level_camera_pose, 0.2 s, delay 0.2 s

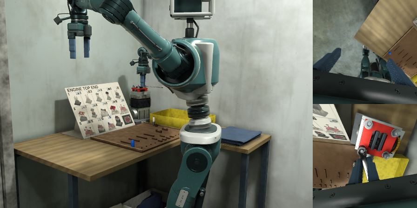R -83 258 2114, -1 100 3, 30 -2 95, 12. L -300 47 1326, 0 100 0, 23 0 97, 110. Base. Camera 1330, 0 18 98, 100 -2 0
R479564779499600503530498595012 L425512581500600500523500597110 B500500500

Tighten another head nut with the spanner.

R479565779499600502530498595000
